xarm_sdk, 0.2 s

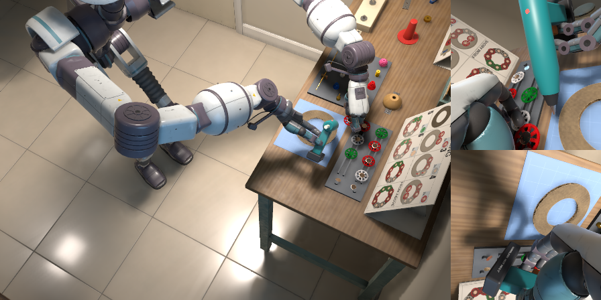R 820 218 156, 98 8 -16, -18 53 -83, 40, tips 22 49 153, 34 96 155, 6 124 154. L 824 417 51, 2 -2 -100, -81 59 -2, 22, tips 25 -29 134, 25 -85 135, 9 -56 79. Base. Camera 1204 -449 1476, -39 29 -88, 70 71 -8
right.set_servo_cartesian([819.7, 217.6, 156.2, -100.8, 32.2, -90.9])
right.set_gripper_position(286)
right.move_thumb(21.7, 49.3, 153.4)
right.move_index(33.6, 95.7, 155.5)
right.move_middle(5.9, 123.8, 154.4)
left.set_servo_cartesian([823.7, 416.6, 51.3, -178.6, -0.1, -126.4])
left.set_gripper_position(155)
left.move_thumb(24.7, -28.5, 134.0)
left.move_index(25.3, -85.2, 135.3)
left.move_middle(8.8, -56.1, 78.8)
base.move(0.0, 0.0, 0.0)

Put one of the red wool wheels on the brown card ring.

right.set_servo_cartesian([816.6, 224.7, 152.0, -100.8, 32.4, -90.8])
right.set_gripper_position(179)
right.move_thumb(28.8, 72.7, 144.4)
right.move_index(30.6, 72.8, 150.9)
right.move_middle(5.9, 123.9, 154.4)
left.set_servo_cartesian([823.5, 415.9, 51.4, -178.6, -0.1, -126.4])
left.set_gripper_position(46)
left.move_thumb(24.6, -35.2, 131.2)
left.move_index(26.3, -76.3, 132.1)
left.move_middle(8.8, -56.1, 78.7)
